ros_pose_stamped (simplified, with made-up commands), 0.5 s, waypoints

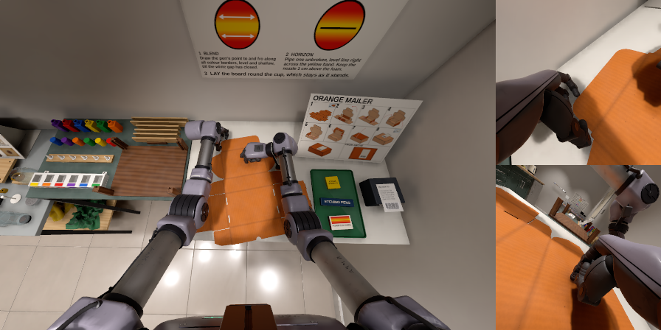R 535 4 15, 2 39 -92, 7 92 39, 0, tips 21 44 80, 20 40 121, 5 43 74, -11 40 66, -27 37 59. L 636 118 5, -23 -16 -96, -94 27 18, 31, tips 16 -15 109, 24 -79 112, 5 -43 74, -11 -40 66, -27 -37 59. Base. Camera 216 -1 779, 36 -1 -93, -2 -100 0
right_pose: {position: {x: 0.5345, y: 0.0038, z: 0.0148}, orientation: {x: 0.038, y: 0.979, z: 0.199, w: 0.002}}
right_gripper: {position: 0.0000}
right_thumb: {thumb_x: 0.0207, thumb_y: 0.0440, thumb_z: 0.0802}
right_index: {index_x: 0.0198, index_y: 0.0397, index_z: 0.1207}
right_middle: {middle_x: 0.0050, middle_y: 0.0435, middle_z: 0.0745}
right_ring: {ring_x: -0.0113, ring_y: 0.0398, ring_z: 0.0664}
right_little: {little_x: -0.0270, little_y: 0.0375, little_z: 0.0593}
left_pose: {position: {x: 0.6364, y: 0.1181, z: 0.0053}, orientation: {x: 0.602, y: -0.786, z: -0.009, w: 0.141}}
left_gripper: {position: 0.0307}
left_thumb: {thumb_x: 0.0158, thumb_y: -0.0153, thumb_z: 0.1087}
left_index: {index_x: 0.0237, index_y: -0.0786, index_z: 0.1118}
left_middle: {middle_x: 0.0050, middle_y: -0.0434, middle_z: 0.0743}
left_ring: {ring_x: -0.0113, ring_y: -0.0400, ring_z: 0.0659}
left_little: {little_x: -0.0270, little_y: -0.0374, little_z: 0.0594}
base: {forward: 0.0000, left: 0.0000, turn_left: 0.000}

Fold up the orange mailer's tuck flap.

right_pose: {position: {x: 0.5334, y: 0.0028, z: 0.0109}, orientation: {x: 0.040, y: 0.979, z: 0.198, w: 0.003}}
right_thumb: {thumb_x: 0.0207, thumb_y: 0.0441, thumb_z: 0.0801}
right_index: {index_x: 0.0199, index_y: 0.0420, index_z: 0.1220}
right_middle: {middle_x: 0.0050, middle_y: 0.0435, middle_z: 0.0744}
right_ring: {ring_x: -0.0112, ring_y: 0.0398, ring_z: 0.0663}
right_little: {little_x: -0.0270, little_y: 0.0377, little_z: 0.0597}
left_pose: {position: {x: 0.6252, y: 0.1148, z: 0.0239}, orientation: {x: 0.599, y: -0.787, z: -0.012, w: 0.145}}
left_gripper: {position: 0.0292}
left_thumb: {thumb_x: 0.0155, thumb_y: -0.0152, thumb_z: 0.1093}
left_index: {index_x: 0.0238, index_y: -0.0759, index_z: 0.1095}
left_middle: {middle_x: 0.0050, middle_y: -0.0434, middle_z: 0.0746}
left_little: {little_x: -0.0270, little_y: -0.0374, little_z: 0.0595}
